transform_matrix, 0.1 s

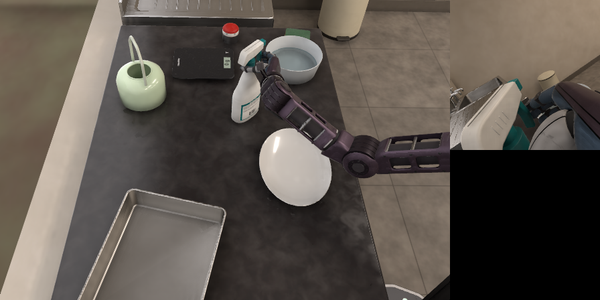R 564 -586 216, 64 -69 -34, -71 -70 7, 71, tips 13 -3 105, 17 80 106, 3 81 105, -11 81 103, -23 80 90. Camera 672 377 996, -2 -63 -78, -100 1 2
matrix: 0.285 -0.711 0.643 0.564 -0.199 -0.700 -0.686 -0.586 0.938 0.067 -0.341 0.216; gripper: 0.071; thumb: 0.013 -0.003 0.105; index: 0.017 0.080 0.106; middle: 0.003 0.081 0.105; ring: -0.011 0.081 0.103; little: -0.023 0.080 0.090

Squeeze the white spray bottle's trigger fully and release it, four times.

matrix: 0.286 -0.708 0.646 0.565 -0.199 -0.703 -0.683 -0.586 0.937 0.067 -0.342 0.216; gripper: 0.059; thumb: 0.013 0.009 0.105; index: 0.017 0.087 0.105; middle: 0.003 0.070 0.105; ring: -0.011 0.071 0.102; little: -0.024 0.069 0.092
